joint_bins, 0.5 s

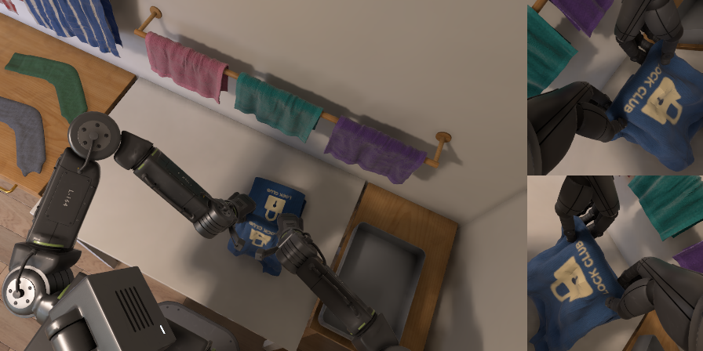R joints 82 63 -86 132 57 -65 49, 451 -159 987, 1 -2 -100, 90 44 0, 5, tips 13 35 103, 15 53 105, 3 52 105, -11 49 103, -24 47 92. L joints 115 12 -117 118 61 -63 102, 444 -48 988, 0 2 -100, -96 27 0, 1, tips 18 -37 102, 17 -53 106, 3 -49 105, -11 -45 102, -23 -46 91. Torso joints 728. Base. Camera 118 -180 1999, 41 12 -90, 44 -90 8

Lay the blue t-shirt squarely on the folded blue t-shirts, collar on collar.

125 123 127 119 125 132 126 0 128 128 128 128 128 128 128 128 128 128 128 128 128 128 128 123 129 127 121 125 131 123 0 128 128 128 128 128 128 128 128 128 128 128 128 128 128 128 128 128 128 128
